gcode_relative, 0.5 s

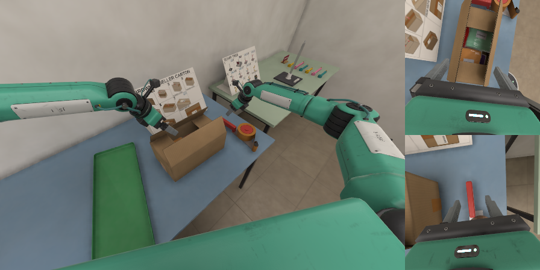R 770 -321 129, 35 25 -91, 57 -82 0, 60. L 574 44 281, 25 -44 -87, -87 -50 1, 110. Base. Head -11 49. Camera 131 -13 698, 65 -13 -75, -20 -98 0

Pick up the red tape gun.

T1 G91 G1 X0.6 Y-0.9 Z-0.8 A-0.1 B0.0 C0.0 S60.4
T2 G91 G1 X0.7 Y-1.1 Z-0.3
M100 (base) -10.4 30.1 -2.6
